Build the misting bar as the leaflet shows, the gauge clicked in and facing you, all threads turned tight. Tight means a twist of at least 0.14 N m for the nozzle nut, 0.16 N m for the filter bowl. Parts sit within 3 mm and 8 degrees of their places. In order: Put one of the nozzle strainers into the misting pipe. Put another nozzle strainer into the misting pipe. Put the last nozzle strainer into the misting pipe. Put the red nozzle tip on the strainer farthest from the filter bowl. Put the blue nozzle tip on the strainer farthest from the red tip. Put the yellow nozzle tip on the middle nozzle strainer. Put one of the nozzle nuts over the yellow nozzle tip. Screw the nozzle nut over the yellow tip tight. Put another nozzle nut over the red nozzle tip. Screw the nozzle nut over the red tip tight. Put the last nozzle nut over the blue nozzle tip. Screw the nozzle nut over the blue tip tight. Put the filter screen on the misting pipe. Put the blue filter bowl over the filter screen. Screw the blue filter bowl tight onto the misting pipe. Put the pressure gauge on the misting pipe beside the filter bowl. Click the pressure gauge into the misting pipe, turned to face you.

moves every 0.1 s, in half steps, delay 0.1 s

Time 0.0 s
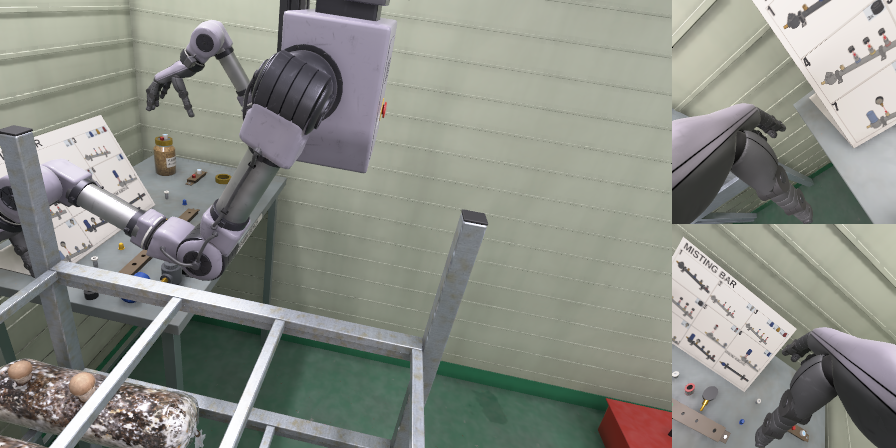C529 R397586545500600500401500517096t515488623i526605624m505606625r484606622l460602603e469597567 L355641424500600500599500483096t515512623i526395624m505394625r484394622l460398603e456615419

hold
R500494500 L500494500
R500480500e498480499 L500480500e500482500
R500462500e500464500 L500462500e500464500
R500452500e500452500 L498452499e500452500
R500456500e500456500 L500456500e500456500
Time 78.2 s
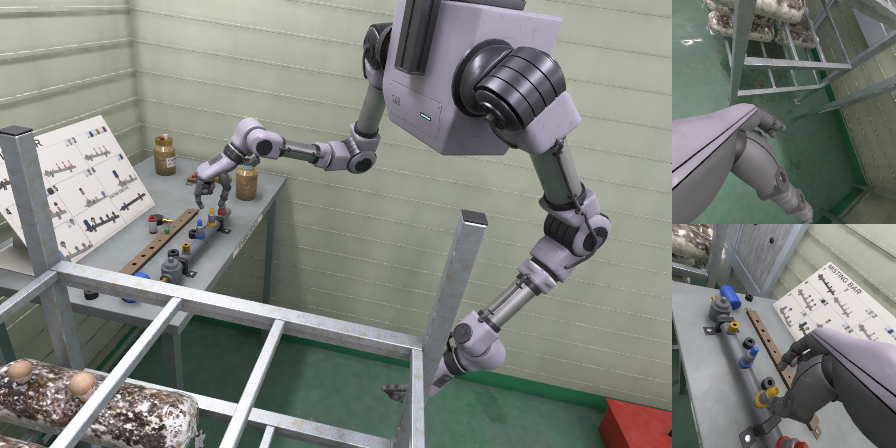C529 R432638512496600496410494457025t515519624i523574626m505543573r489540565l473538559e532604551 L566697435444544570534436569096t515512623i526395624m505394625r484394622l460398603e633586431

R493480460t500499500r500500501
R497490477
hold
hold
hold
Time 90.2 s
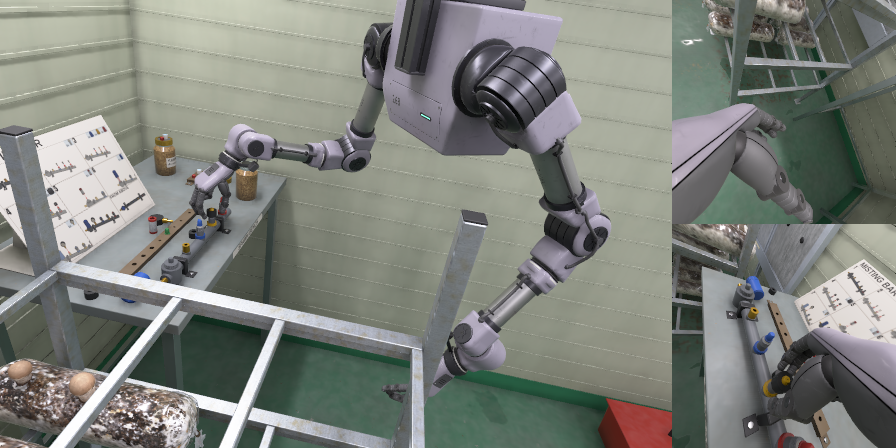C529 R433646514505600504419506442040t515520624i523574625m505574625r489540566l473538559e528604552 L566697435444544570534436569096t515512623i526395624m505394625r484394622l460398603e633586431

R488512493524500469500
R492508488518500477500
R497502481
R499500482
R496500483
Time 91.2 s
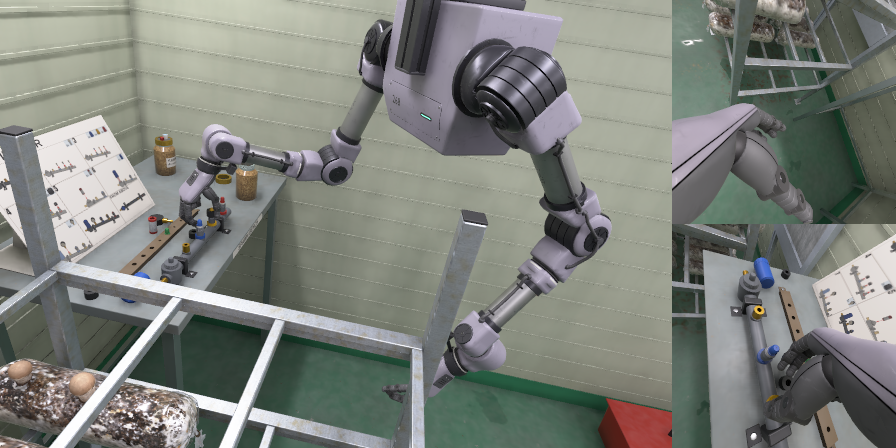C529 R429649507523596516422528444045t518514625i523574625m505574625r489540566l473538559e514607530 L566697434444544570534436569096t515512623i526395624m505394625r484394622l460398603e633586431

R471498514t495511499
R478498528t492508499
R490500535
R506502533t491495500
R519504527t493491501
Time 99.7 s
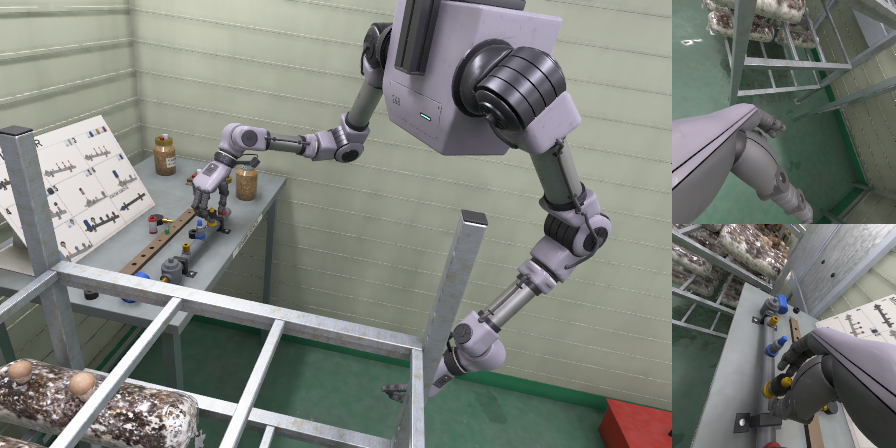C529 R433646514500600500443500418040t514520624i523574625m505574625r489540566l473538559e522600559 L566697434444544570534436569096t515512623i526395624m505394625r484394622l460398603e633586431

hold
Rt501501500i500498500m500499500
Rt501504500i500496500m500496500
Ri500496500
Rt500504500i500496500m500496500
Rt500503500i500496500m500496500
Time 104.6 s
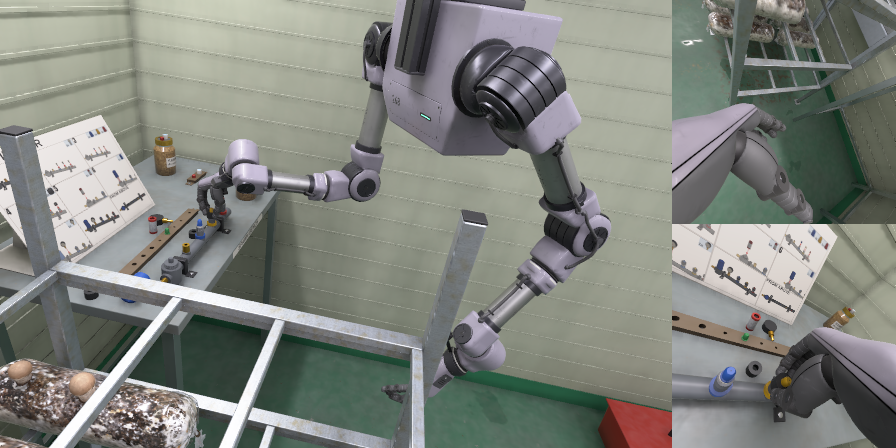C529 R432647514500600500419500559019t516531624i522564625m505565625r488543556l472540551e532610515 L566697434444544570534436569096t515512623i526395624m505394625r484394622l460398603e633586431

R503500503500528500500
R502500505500528500500
R502500505501528498500
R503500503501530498500
R503500503501528498500
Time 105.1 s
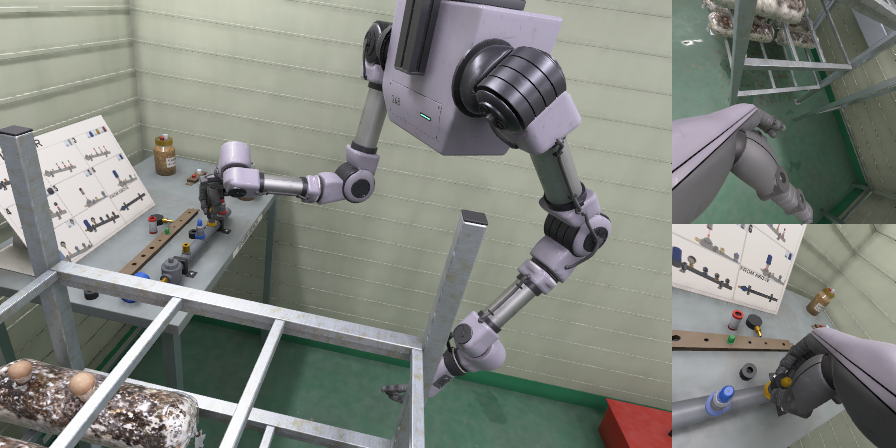C529 R432647514500600500437500578019t516531624i522563625m505565625r488543556l472540551e528609511 L566697434443544570534436569096t515512623i526395624m505394625r484394622l460398603e633586431

hold
R503500503501506498500
hold
hold
R503500503500508500500
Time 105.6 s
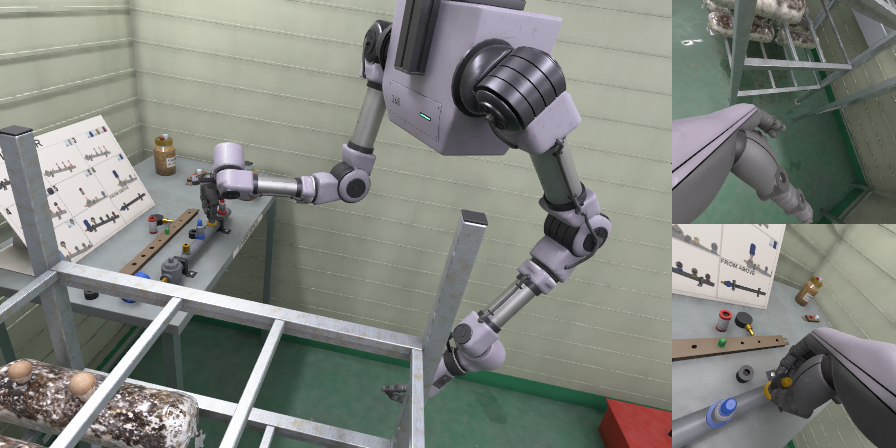C529 R432647514500600500448500585019t515531624i522563625m505565625r488543556l472540551e525609509 L566697434444544570534436569096t515512623i526395624m505394625r484394622l460398603e633586431

R502502501500516500500
R500502500501520498500
R501502503501518498500
R501502503500516500500
R503502503500516500500
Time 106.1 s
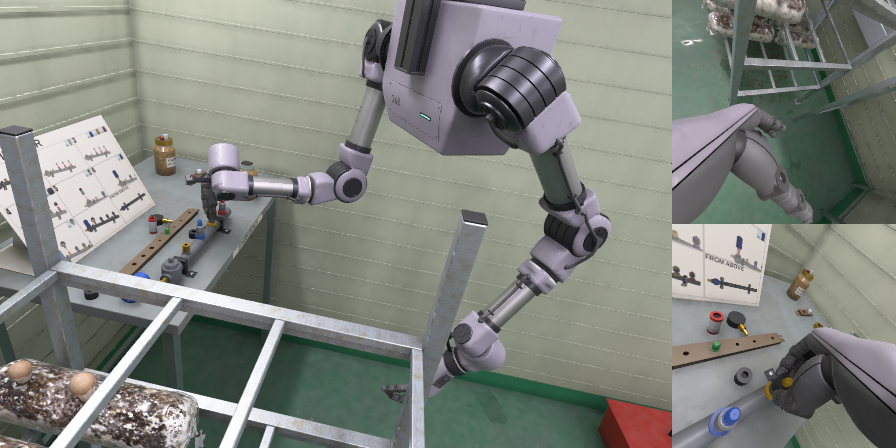C529 R432647513500600501458499591019t513531623i522563625m505566625r488543556l472540551e522608507 L566697434444544570534436569096t515512623i526395624m505394625r484394622l460398603e633586431

R503500503499516497500t508533486
R503500503499514497500
hold
R504502502500504500500
Rt509533485
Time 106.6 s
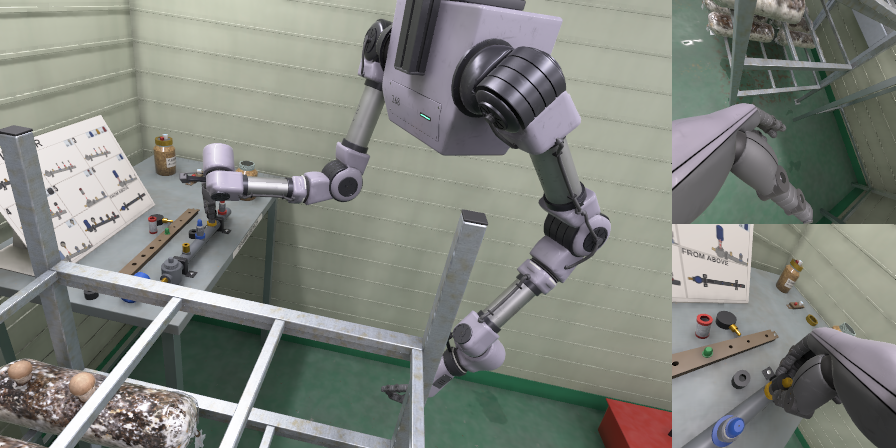C529 R432647514500600500469500595019t512530624i522562625m505565625r488543556l472540551e520608506 L566697434444544570534436569096t515512623i526395624m505394625r484394622l460398603e633586431

hold
Rt510538481i498479491m500482491
Rt510541478i498477490m500480490
R502502501501502498500t510542478
R502502501500508500500
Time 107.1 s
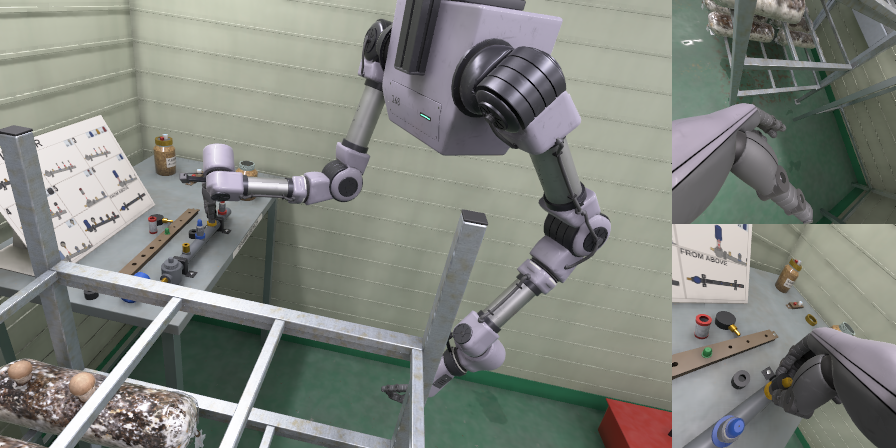C529 R432647514499600500469499595019t513530624i522562625m505565625r488543556l472540551e520608506 L566697434444544570534436569096t515512623i526395624m505394625r484394622l460398603e633586431

R500502500500516500500
R499502502500520500500
R499500502500520500500
R501500503500518500500
R504502502501516498500
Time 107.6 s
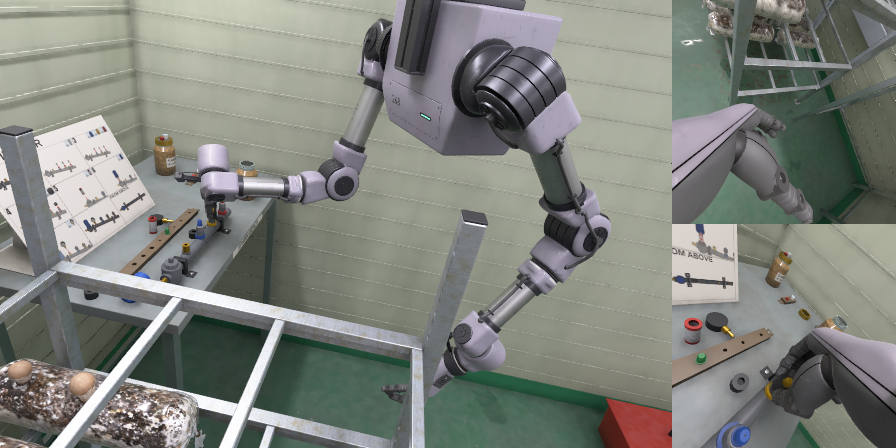C529 R431647514499600501481499598017t516532624i522561625m505565625r488543556l472540551e517607505 L566697434444544570534436569096t515512623i526395624m505394625r484394622l460398603e633586431

R504500502501516498500m500479490
R504500502500514500500
R504500502500510500500
hold
hold
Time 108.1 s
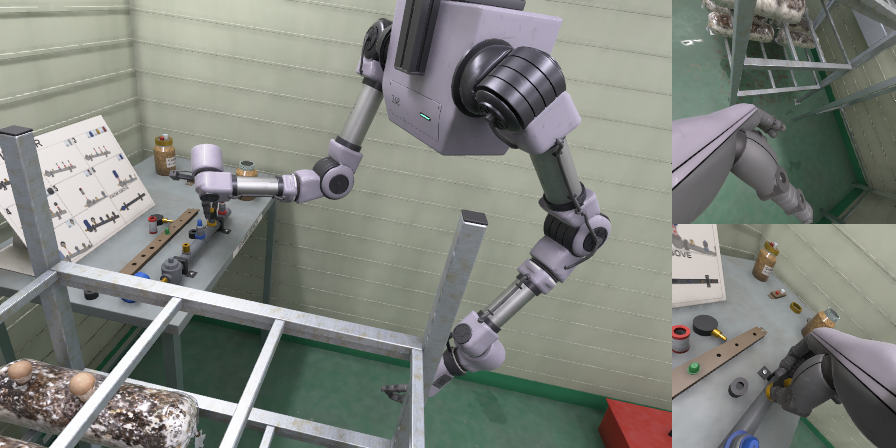C529 R431647514499600501493499600016t517532624i522560625m505565625r488543556l472540551e513606504 L566697434443544570534436569096t515512623i526395624m505394625r484394622l460398603e633586431

R502500501500500500500
hold
hold
hold
R502500501500500500500t505540478
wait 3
Rt505539480i498481492
Rt502520493i499491497m500490496
R504500500499502497500t501500500i500501500m500499500
R506502500t500499500m500501500
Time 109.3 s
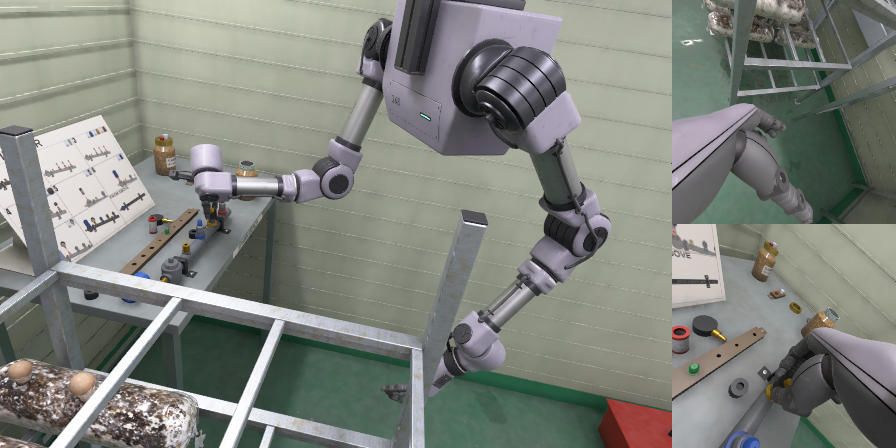C529 R431647514498600501493499600017t516531624i522560625m505566625r488543556l472540551e513606504 L566697434444544570534436569096t515512623i526395624m505394625r484394622l460398603e633586431

hold
Rt500500499i500500499m500501500
Ri500501500m500501500
Rt499495500i500505500m500505500r500500501l500500501
R502498501t499490500i501510500m500508500r500499505l500499504
R498484499t498486500i501515500m500511500r500497506
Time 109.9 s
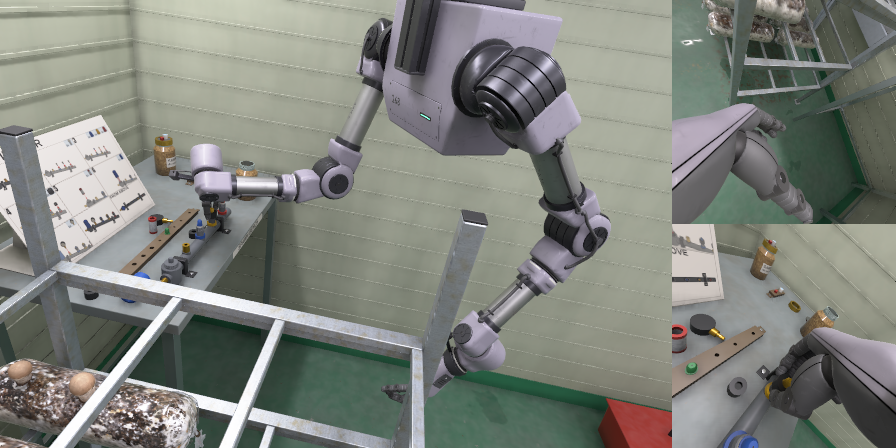C529 R431647514499600501494499600024t517528623i522564625m505569625r488543556l472540551e513606504 L566697434444544570534436569096t515512623i526395624m505394625r484394622l460398603e633586431

R494468498501494503500t499492500i501510500m500507500r500497507l500499504
R493464497501476503500i500504500m500503500r500499505l500499504
R494474498500456500500t500501501m500499500r500500504l500499504
R494484500501440498500m500498500l500499504
R492490499501432498500m500498500
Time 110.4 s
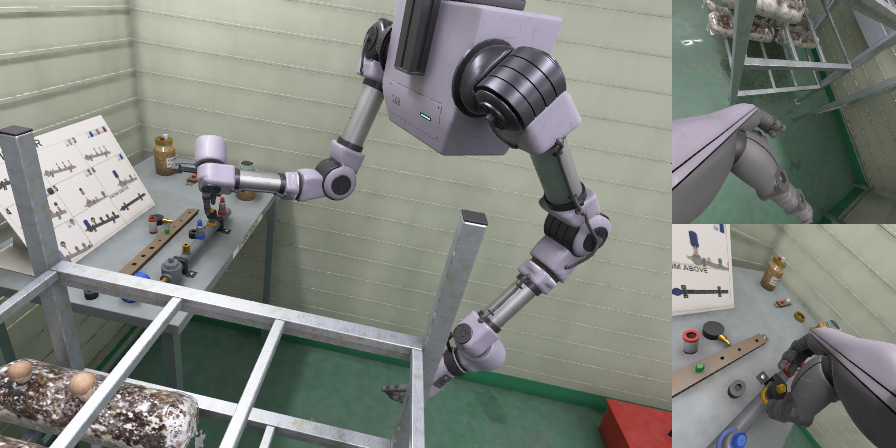C529 R430641514499600501478499598046t515517624i523577625m505578625r489540565l473538557e516606504 L566697434444544570534436569096t515512623i526395624m505394625r484394622l460398603e633586431

R492494499500432500500
R492494499500430500500
R493494497500430500500
R491494496500430500500
R490492498500430500500
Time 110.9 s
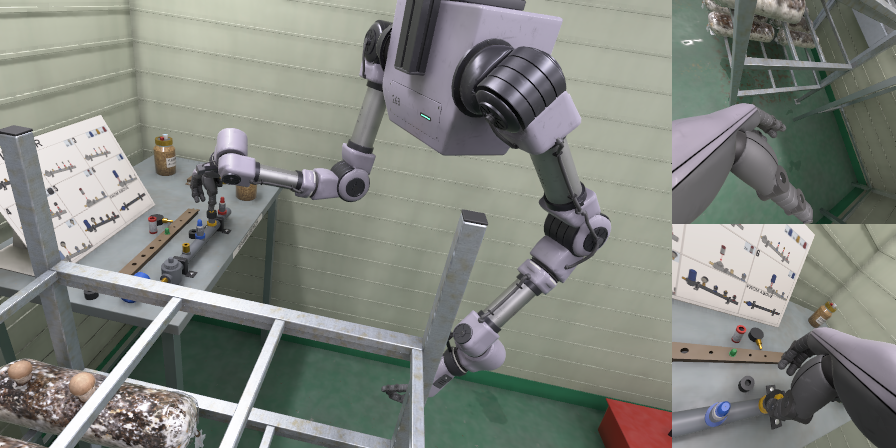C529 R428639513499600501425499566044t515518625i523576625m505576625r489540566l473538560e526609512 L566697434444544570534436569096t515512623i526395624m505394625r484394622l460398603e633586431

R492492499500430500500
R492494499498430499500
R491494496498430499500
R490492498500428500500
R492492499500430500500
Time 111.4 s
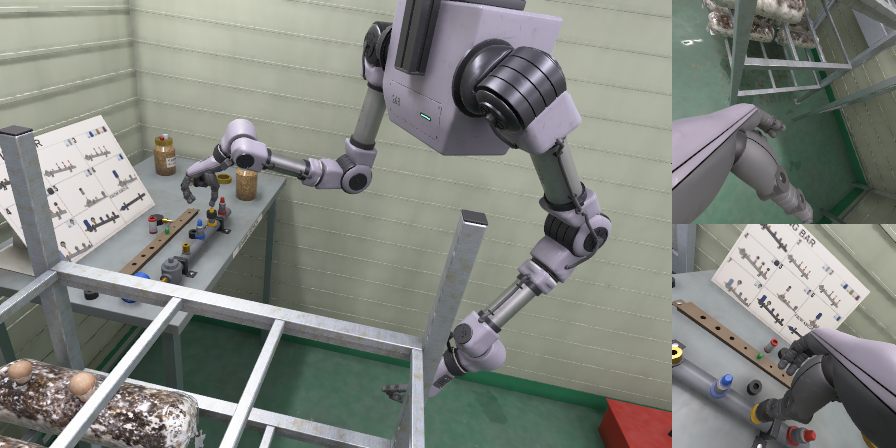C529 R426637512499600501400499508044t515518625i523576625m505576625r489540566l473538560e527609528 L566697434444544570534436569096t515512623i526395624m505394625r484394622l460398603e633586431

R492494499499430497500
R492494499499430497500
R490492498499430497500
R492494499499430497500
R490494498499430497500
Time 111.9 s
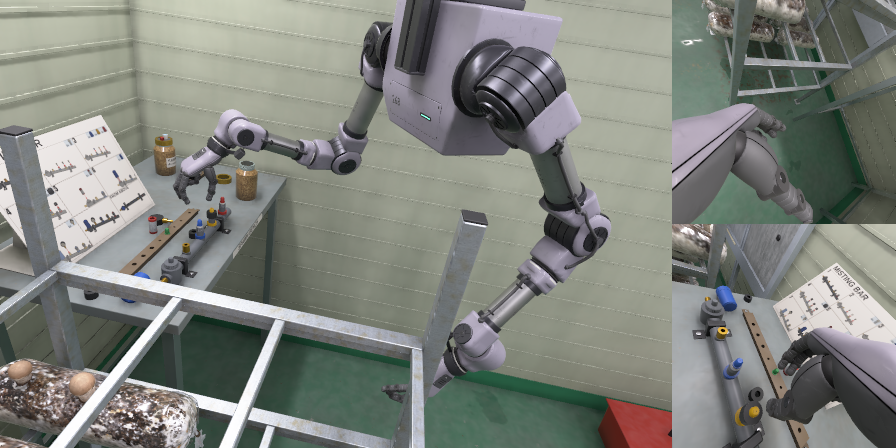C529 R424635512499600501415500447044t515518625i523576625m505576625r489540566l473538560e519604548 L566697434444544570534436569096t515512623i526395624m505394625r484394622l460398603e633586431

R490500498499430497500
R490522498499434497500
R492550499498440499500
R496576500498462499500
R498586499500484500500
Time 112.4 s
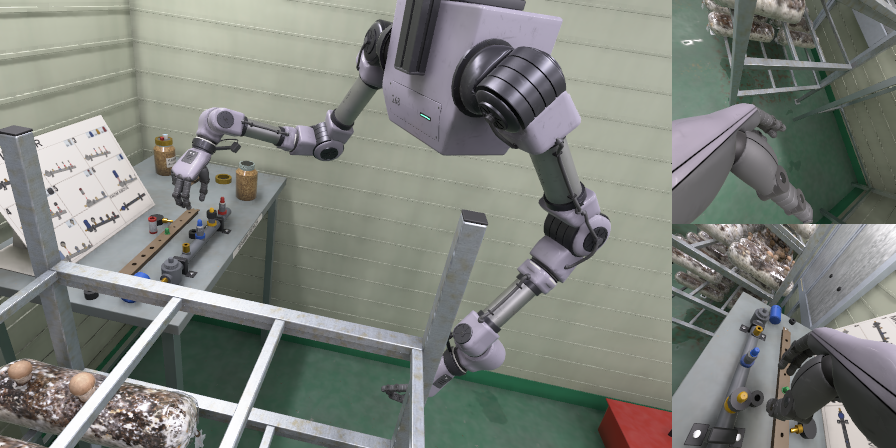C529 R421639511500600500460500408044t515518625i523576625m505576625r489540566l473538560e507598552 L566697434444544570534436569096t515512623i526395624m505394625r484394622l460398603e633586431

R502576501
R500552500
R499528502
hold
hold
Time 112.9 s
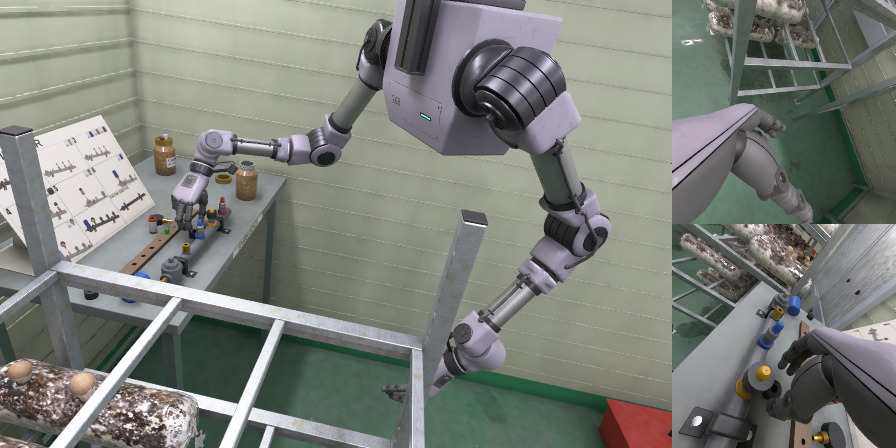C529 R421655511500600500467500406044t515518625i523576625m505576625r489540566l473538560e506600546 L566697434444544570534436569096t515512623i526395624m505394625r484394622l460398603e633586431

hold
hold
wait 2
R500514500
R500528500
R500534500
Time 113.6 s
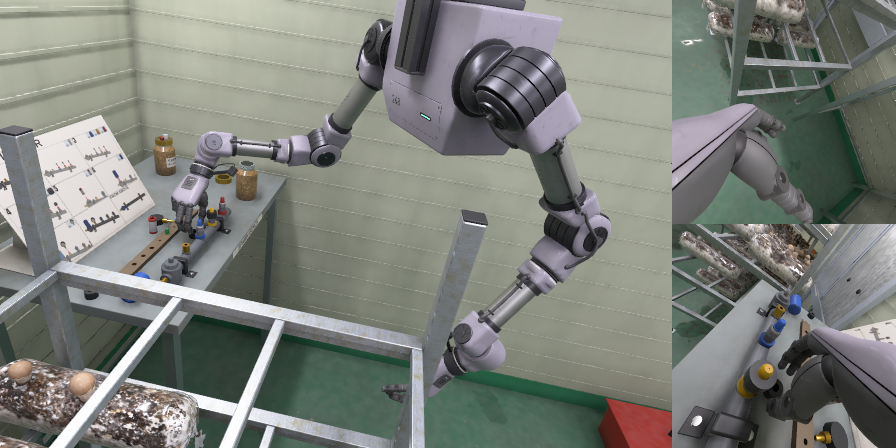C529 R421657511500600500467500406044t515518625i523576625m505576625r489540566l473538560e506600546 L566697435444544570534436569096t515512623i526395624m505394625r484394622l460398603e633586431

R500530500
R500518500
hold
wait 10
Rt500503500i500498500m500497500
Rt500505500i500496500m500495500
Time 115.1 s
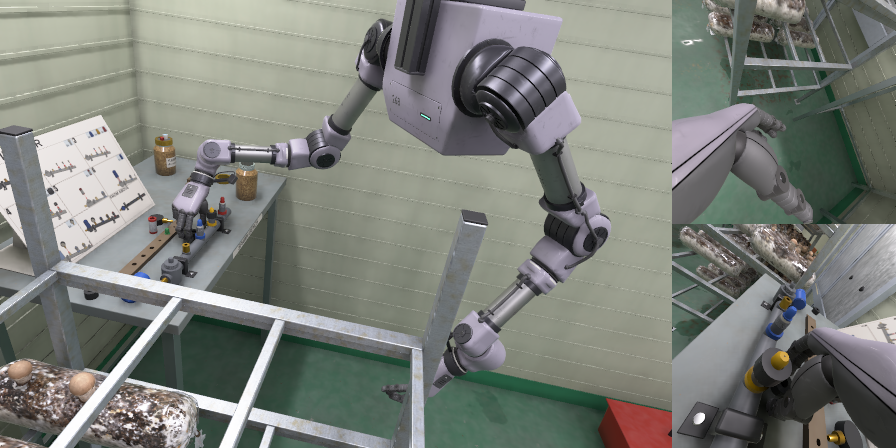C529 R421662511500600500467500406044t515518625i523576625m505576625r489540566l473538560e505601543 L566697434444544570534436569096t515512623i526395624m505394625r484394622l460398603e633586431

hold
Rt500505500i500496501m500495500
Rt500504499i500496500m500495500
Rt500505500i500496500m500495500
Rt500504500i499495500m500495500
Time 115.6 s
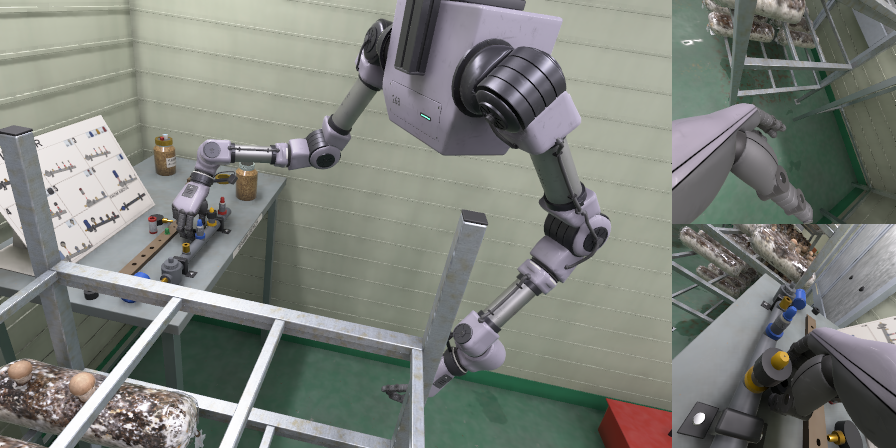C529 R421662511500600500467500406030t515525624i523570625m505568625r489540566l473538560e505601543 L566697434444544570534436569096t515512623i526395624m505394625r484394622l460398603e633586431

Rm500495500
Rt500504500i500496500m500495500
Rt499500500i499495500m500501500
Ri500495500
Ri500497500
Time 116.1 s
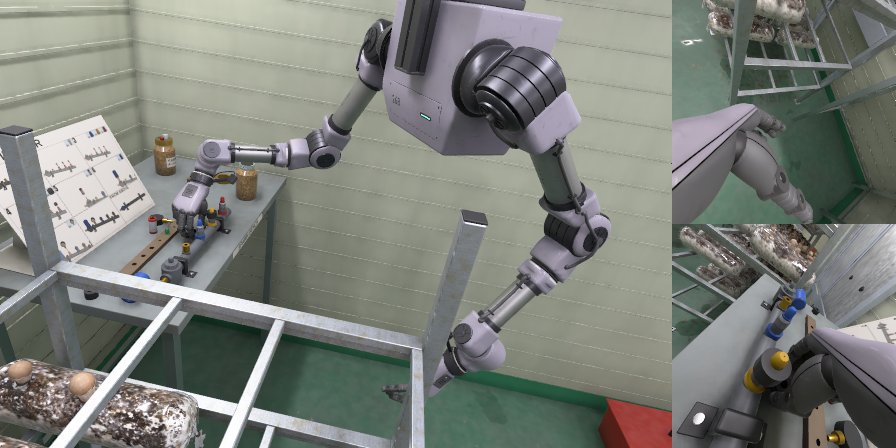C529 R421662511500600500467500406024t515526625i522564626m505565626r489540566l473538560e505601543 L566697434444544570534436569096t515512623i526395624m505394625r484394622l460398603e633586431

Rt501508498i500499499m500495499l500500499
Rt502513497i500498498m500493498r500500497l500500497
R500492500t502509498i500499499m500495499
R500476500i500497499r500500497
R502450501500502500500t500509498i500496499m500495498r500500497l500500498
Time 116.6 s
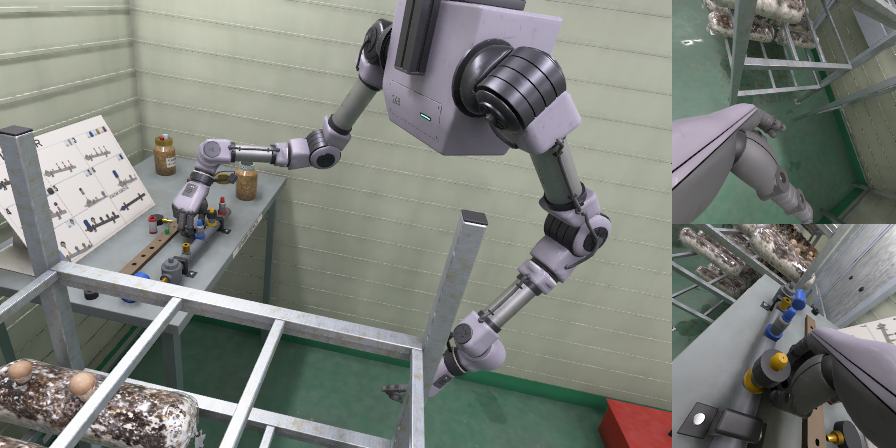C529 R421661511500600500467500406022t516528624i522564625m505565626r489540563l473538557e506601544 L566697434444544570534436569096t515512623i526395624m505394625r484394622l460398603e633586431

R503422503500504500500i500495499m500494498l500500498
R507412514500516500500t500510498r500500497l500500498
R518420529501540498500t501512497i500495499m500493498r500501497l500500498
R530444543499558497500t501513497i500494499l500501498
R535464547498568499500m500492497r500501498l500501498
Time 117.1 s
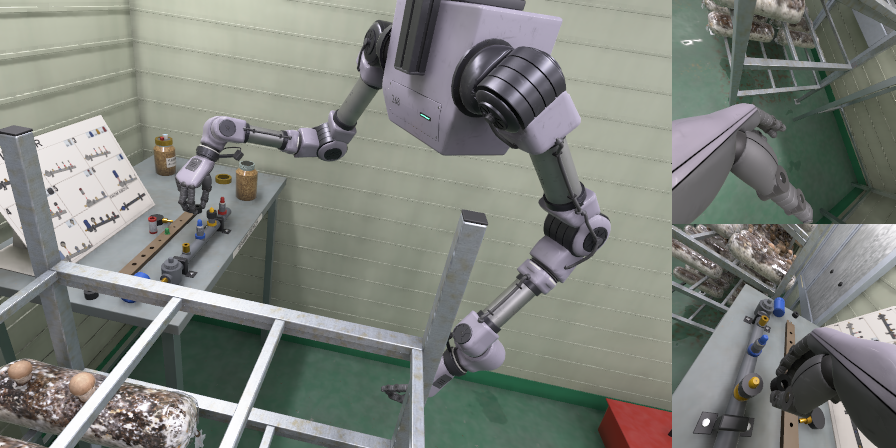C529 R424642515500600501449501414021t515528624i522563625m505565626r488541559l473538554e510598555 L566697434444544570535436569096t515512623i526395624m505394625r484394622l460398603e633586431

R534476549499570502500r500501498l500501498
R535480547500570500500l500501498
R534480549500568500500
R532482548500568500500r500501499l500501499
R527492539499556502500
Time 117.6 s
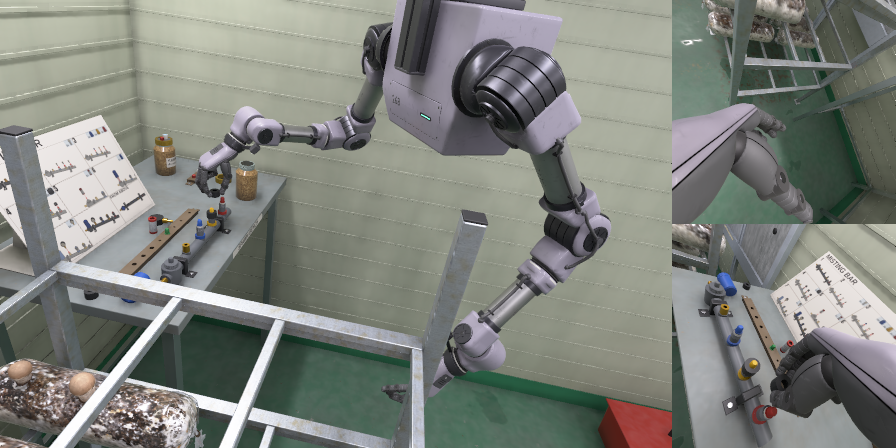C529 R433636528500600500408500460021t515528624i522563625m505564626r488542557l472539551e528593570 L566697434444544570534436569096t515512623i526395624m505394625r484394622l460398603e633586431

R516512524500536500500
R509522510500516500500
R504516502500506500500
hold
hold
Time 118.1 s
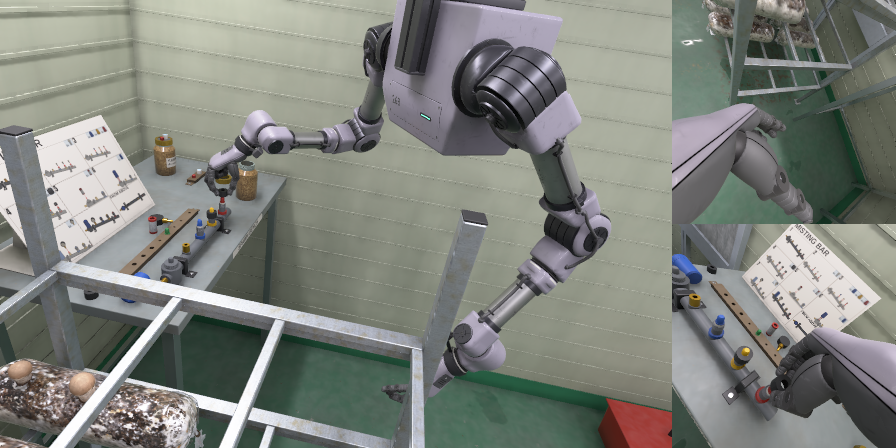C529 R436638532500600500402500482021t515528624i522563625m505564626r488543556l472540551e535594570 L566697434444544570534436569096t515512623i526395624m505394625r484394622l460398603e633586431

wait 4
R500502500
R498506499
R499510497
R499510497
R500510500
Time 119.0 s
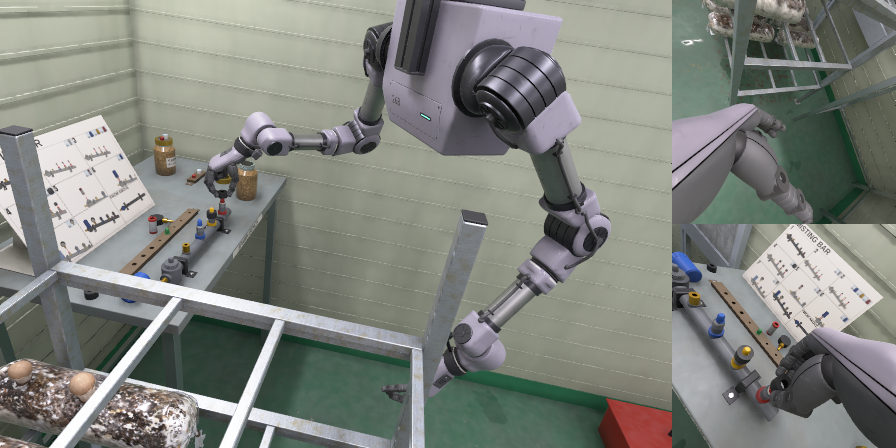C529 R436639532500600500402500482021t515528624i522563625m505564626r488543556l472540551e535595569 L566697434444544570534436569096t515512623i526395624m505394625r484394622l460398603e633586431

R500510500
R500512500
R500512500
R500512500
R500510500
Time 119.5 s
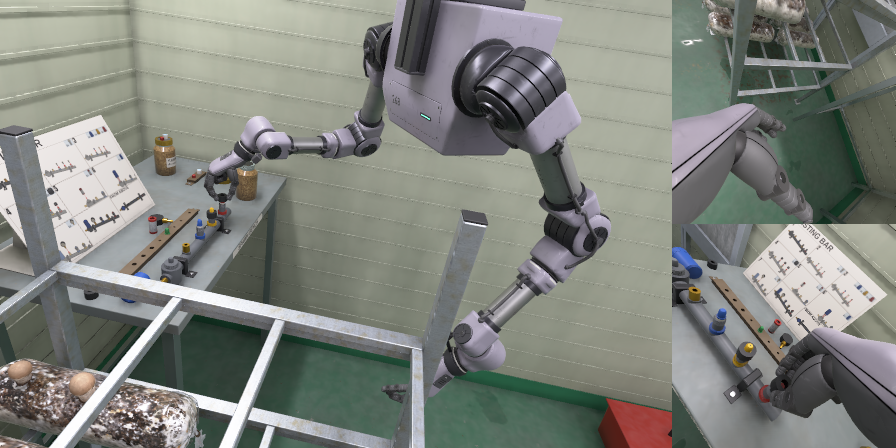C529 R436642532500600500402500482021t515528624i522563625m505564626r488543556l472540551e536596567 L566697434444544570534436569096t515512623i526395624m505394625r484394622l460398603e633586431

R500510500
R500510500
R500512500
R500512500
R500510500
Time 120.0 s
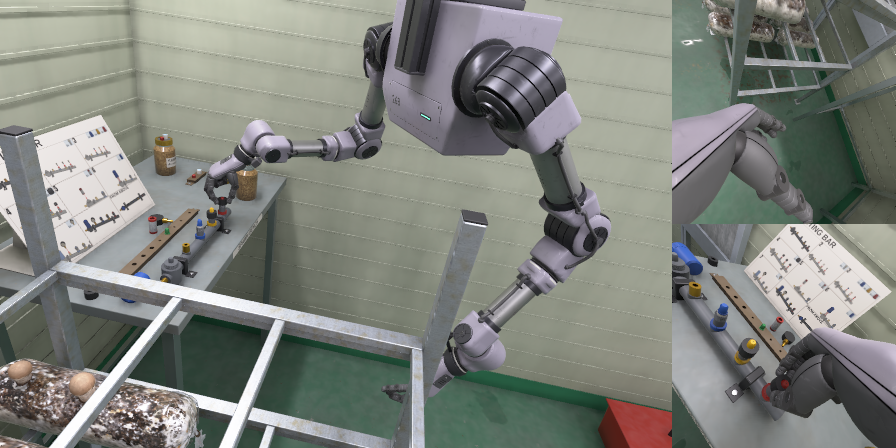C529 R436645532500600500402500482021t515528624i522563625m505564626r488543556l472540551e536597565 L566697434444544570534436569096t515512623i526395624m505394625r484394622l460398603e633586431

R502510501
R502512501
R502500501
R502498501
hold
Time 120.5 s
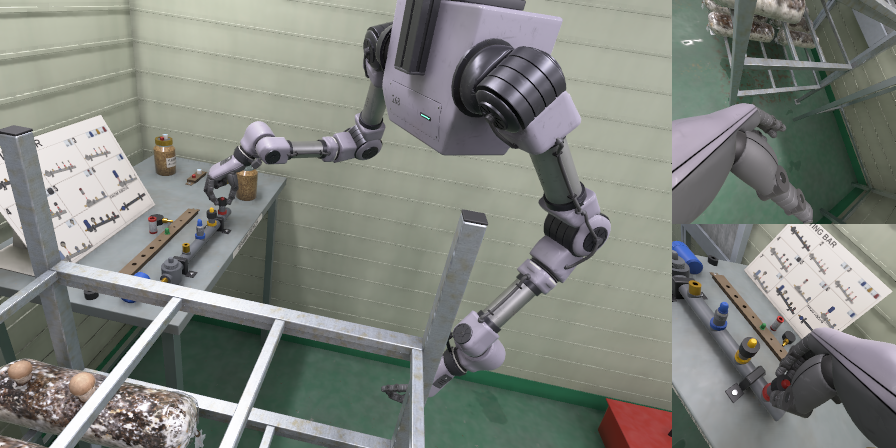C529 R436645532500600500402500482020t515528624i522563625m505564625r488543556l472540551e537598565 L566697434444544570534436569096t515512623i526395624m505394625r484394622l460398603e633586431

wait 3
Rt501507498i500498499m500496498
Rt500499500i500499500m500499500
Ri500501500m500501500
Rt500499500
Ri500501500m500501500
Rt500499500i500501500m500501500
Rt500495500i501505500m500505500
Rt500492500i501511500m500509500r500498505l500499504
Rt500494500i501509500m500507500r500499505
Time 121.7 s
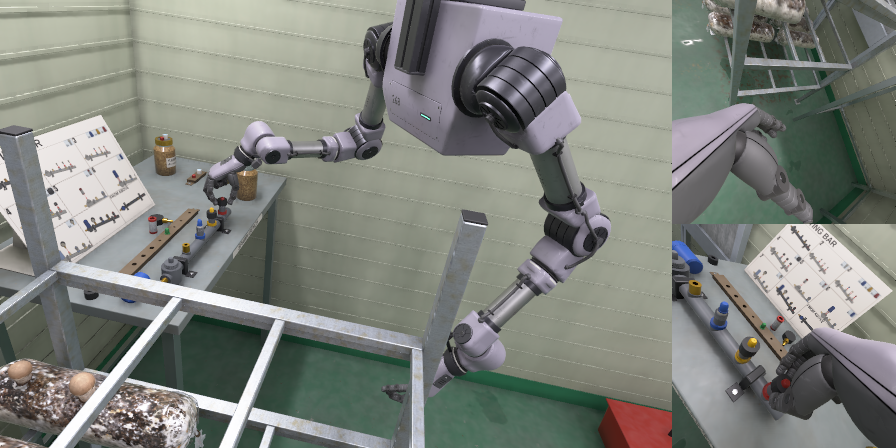C529 R436646532500600500402500482029t515524625i522567626m505569626r488543556l472540551e537598565 L566697434444544570534436569096t515512623i526395624m505394625r484394622l460398603e633586431

Ri500505500r500499505l500499504
Rr500499505l500499504
Rr500499505l500499504
R497502501501500492500
R491508501505500476500
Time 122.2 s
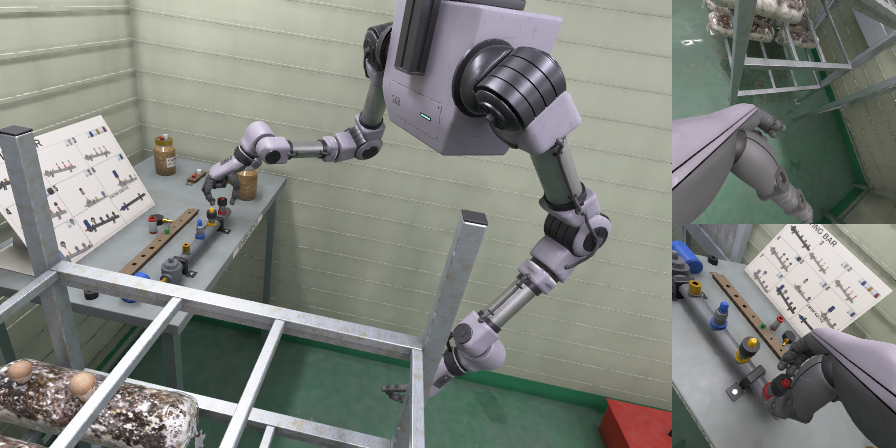C529 R436646532501600500402501482040t515519625i523574626m505574626r489540565l473538558e537598565 L566697434444544570534436569096t515512623i526395624m505394625r484394622l460398603e633586431

R487512501507500466500r500500501l500500501
R486512498507500462500
R488508497506500470500
R487504488502500484500
R489500485m500499500
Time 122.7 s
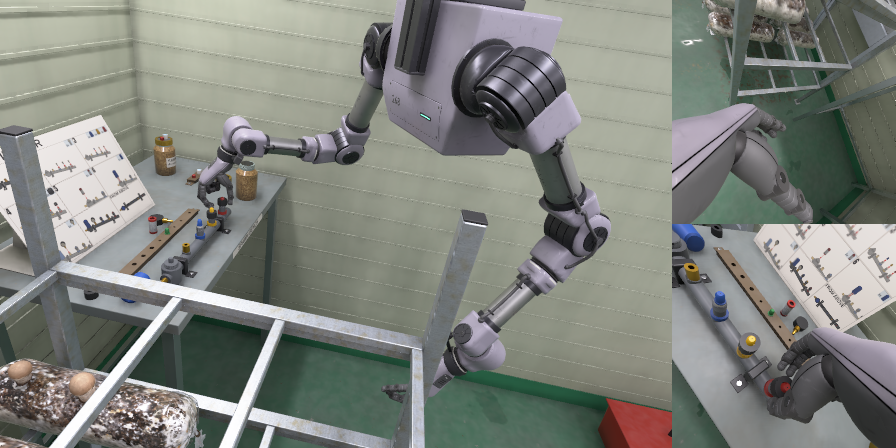C529 R434648532527596505405527483041t515519625i523574626m505574626r489540566l473538559e523601557 L566697434443544570534436569096t515512623i526395624m505394625r484394622l460398603e633586431

R489500485
R486500488t500502500
R479500487t501504500
R473498491t501507499
R470498500t500510499
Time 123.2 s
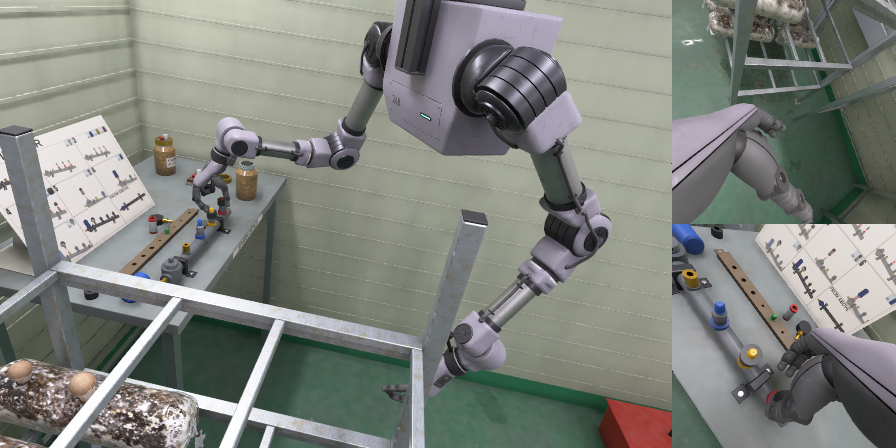C529 R431648528528596505406528483046t516513625i523574626m505574626r489540566l473538559e519603551 L566697434444544570534436569096t515512623i526395624m505394625r484394622l460398603e633586431

R473498513t498511499
R479498524t495511499
R491498533t493507499
R502500538t490503499
R516504528t492496500
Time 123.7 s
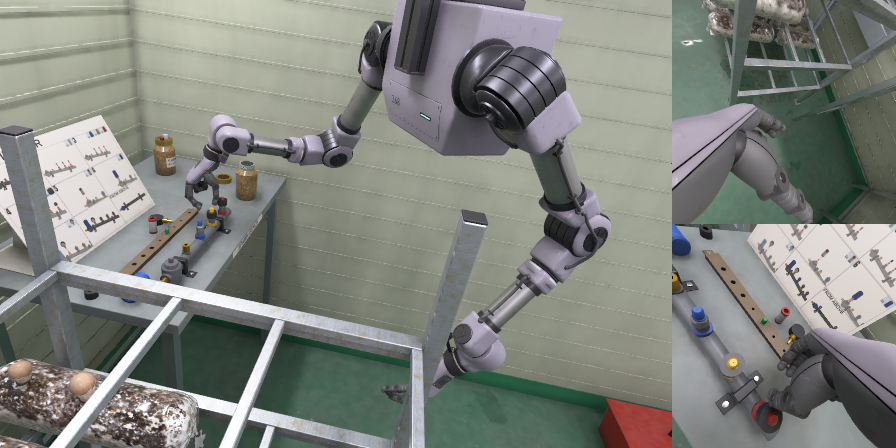C529 R425648532527596505405528483029t518530623i523574626m505574626r489540566l473538559e515601551 L566697434443544570534436569096t515512623i526395624m505394625r484394622l460398603e633586431

R525506517t494492501
R530504506t497488502
R532504496t500486502
R526504485t503487502
R515502474t505490501
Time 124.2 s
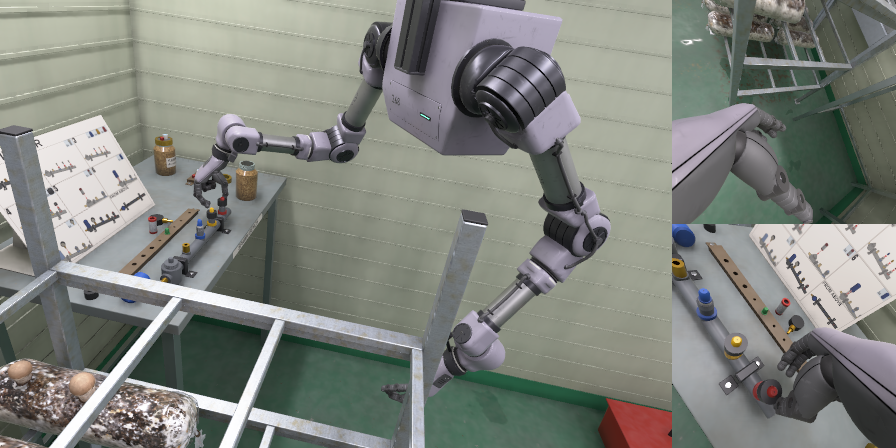C529 R431648535527596506406528483038t508521624i523574626m505573626r489540566l473538559e519600557 L566697435444544570534436569096t515512623i526395624m505394625r484394622l460398603e633586431

R503502471t506495501
R491500475t506500500
R483500482t505503500
R476498490t503505500
R474500500t501508500
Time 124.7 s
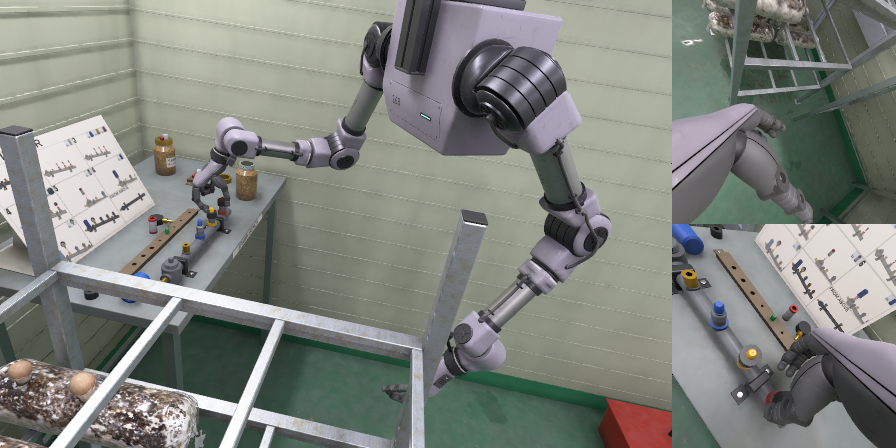C529 R431649528528596505406528483048t516511625i523574626m505573626r489540566l473538559e519602551 L566697434444544570534436569096t515512623i526395624m505394625r484394622l460398603e633586431

R473498513t499510499
R479498524t497512499
R487498531t494512499
R500500537t493508499
R513504536t489503500
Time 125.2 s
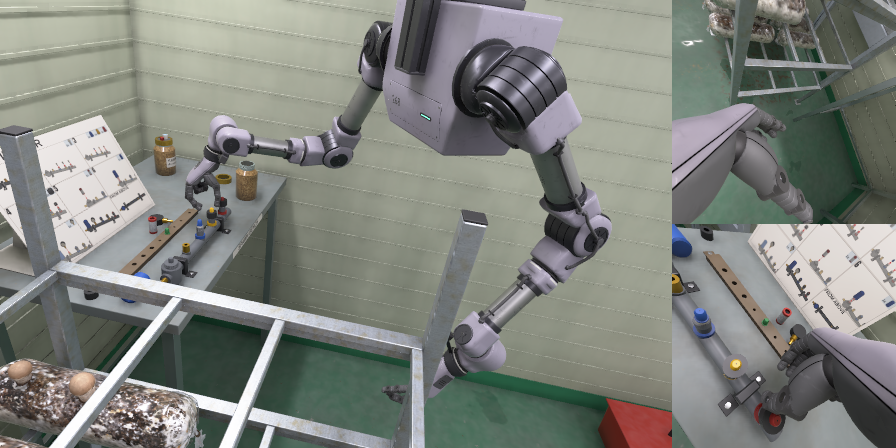C529 R425648531527596504405528483033t524526623i523574626m505573626r489540566l473538559e515601550 L566697434443544570534436569096t515512623i526395624m505394625r484394622l460398603e633586431

R527506524t489495501
R534506507t490489502
R534506497t494485502
R528506484t499484502
R517504475t503487501
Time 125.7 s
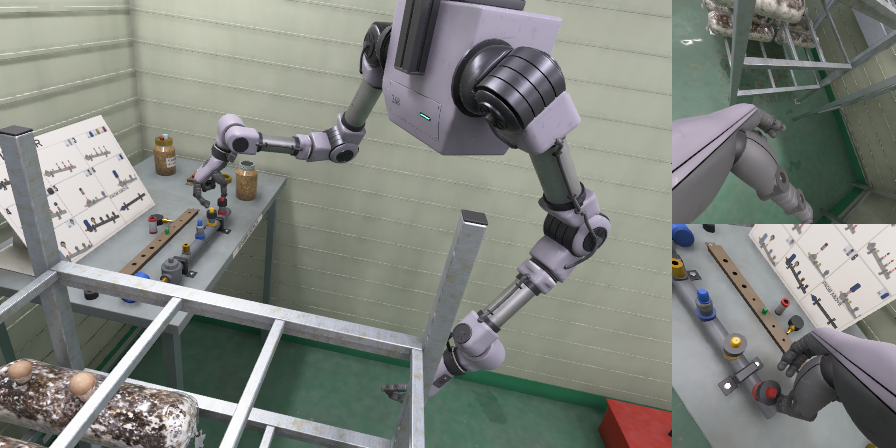C529 R431648535527596506406528483035t507524623i523574626m505573626r489540566l473538559e519600557 L566697435444544570534436569096t515512623i526395624m505394625r484394622l460398603e633586431

R505502472t506492501
R494500474t507498501
R482500480t506502501
R476500490t505505500
R473498502t504509500
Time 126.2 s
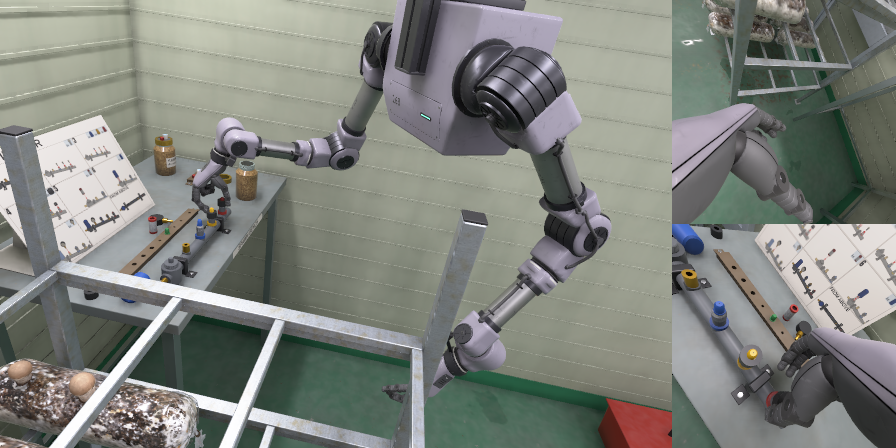C529 R430649528528596505406528483050t515509625i523574626m505573626r489540566l473538559e519603550 L566697434444544570534436569096t515512623i526395624m505394625r484394622l460398603e633586431

R475498513t501511499
R477498523t498514499
R485498531t495515499
R498498536t490512499
R508502534t487506499
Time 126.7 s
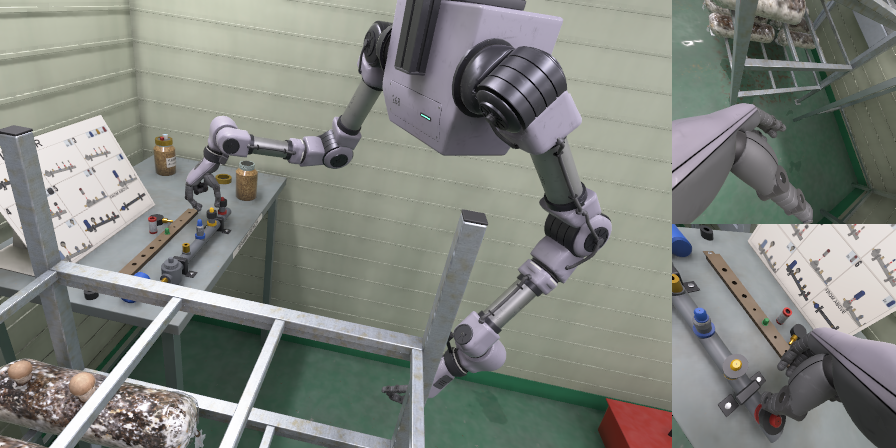C529 R425648531527596504405527483034t525525624i523574626m505573626r489540566l473538559e515602550 L566697434443544570534436569096t515512623i526395624m505394625r484394622l460398603e633586431

Rt489497500
Rt493492501
R506504502t496489502
Rt498488502
R507502503t500488502
